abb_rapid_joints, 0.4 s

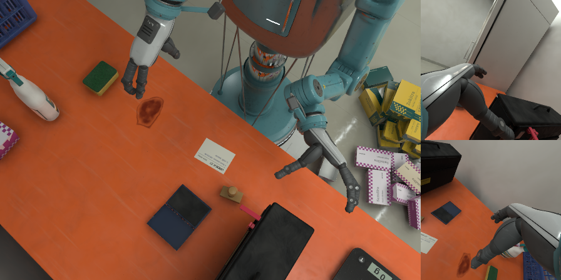R joints 103 11 -76 91 -118 97 -106, 518 1 1211, 0 0 -100, 100 0 0, 96, tips 15 -12 123, 21 106 124, 4 106 125. L joints 9 10 -3 129 -52 -74 117, 490 395 1128, 94 23 -25, 19 -97 -16, 96, tips 15 29 113, 21 -122 113, 4 -123 115. Torso joints 375. Camera 732 326 1842, -26 -22 -94, -65 76 0
T_ROB_R: MoveAbsJ [102.8,11.5,-75.7,90.5,-118.2,97.4,-106.4], vmax, fine, tool0;
T_ROB_R: g_MoveTo 96.0;
T_ROB_R: Set_thumb [15.0,-12.0,123.1];
T_ROB_R: Set_index [21.2,105.6,124.3];
T_ROB_R: Set_middle [4.0,106.3,125.3];
T_ROB_L: MoveAbsJ [8.8,10.0,-3.4,128.7,-52.5,-73.6,117.1], vmax, fine, tool0;
T_ROB_L: g_MoveTo 96.0;
T_ROB_L: Set_thumb [15.2,28.9,113.4];
T_ROB_L: Set_index [21.1,-122.4,113.3];
T_ROB_L: Set_middle [4.0,-122.9,114.6];
Set_torso [375.5];

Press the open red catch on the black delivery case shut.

T_ROB_R: MoveAbsJ [102.8,11.5,-75.7,90.6,-118.2,97.4,-106.3], vmax, fine, tool0;
T_ROB_L: MoveAbsJ [11.9,10.1,-10.1,123.4,-62.1,-81.5,132.0], vmax, fine, tool0;
T_ROB_L: Set_thumb [15.2,28.9,113.3];
T_ROB_L: Set_index [21.0,-122.0,113.1];
T_ROB_L: Set_middle [4.0,-123.1,114.6];
